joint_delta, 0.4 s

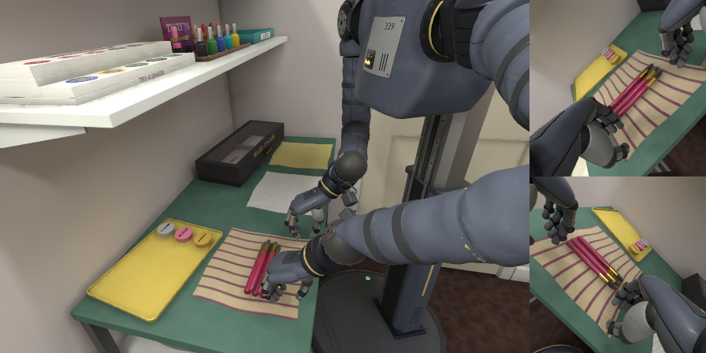R joints -3 -3 -63 100 -40 -91 72, 308 76 508, 0 0 -100, 97 -23 0, 24, tips 15 28 124, 21 66 125, 4 66 125, -12 67 122, -27 69 110. L joints 67 65 -123 113 2 -22 72, 389 243 508, 0 0 -100, -79 61 0, 24, tips 15 -27 124, 21 -66 125, 4 -67 125, -12 -67 122, -28 -69 109. Torso joints 829. Base. Camera 476 633 1021, -11 -86 -50, -99 16 -6

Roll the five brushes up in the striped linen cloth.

R512507488491513499517501t500500500m500500500r500500500l500500500 L486495508492489501508499t500500500i500500500m500500501r500500500l500500500 B500500500
